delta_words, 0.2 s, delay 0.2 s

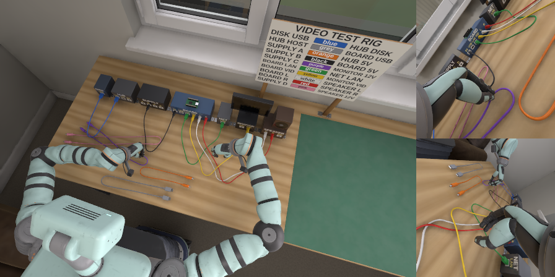R 44 942 309, 2 100 6, -97 0 26, 20, tips 13 23 104, 20 56 105, 6 56 106. L -309 1003 334, 0 100 0, -52 0 -85, 0, tips 13 -34 105, 20 -38 104, 6 -40 106. Base. Camera 1792, -1 93 38, 100 1 0

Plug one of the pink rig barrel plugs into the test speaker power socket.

R right 0 open 1t500499500i500500500m500501500 L right 24 up 3 near 11 open 1t500488496i499502499m498506497
